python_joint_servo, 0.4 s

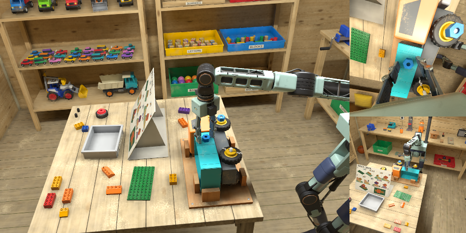R joints -9 71 -59 25 55 95 -129, 721 -16 187, 0 0 -100, -89 -46 0, 56. Torso joints 374. Base. Camera 901 1006 1015, -5 -82 -57, -99 9 -5
arm.servo_j([-0.161, 1.244, -1.033, 0.429, 0.959, 1.666, -2.256])
arm.gripper.move(0.056)
torso.move(0.374)
base.move(0.000, 0.000, 0.000)

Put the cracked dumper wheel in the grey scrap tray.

arm.servo_j([-0.194, 1.210, -1.041, 0.494, 0.945, 1.642, -2.298])
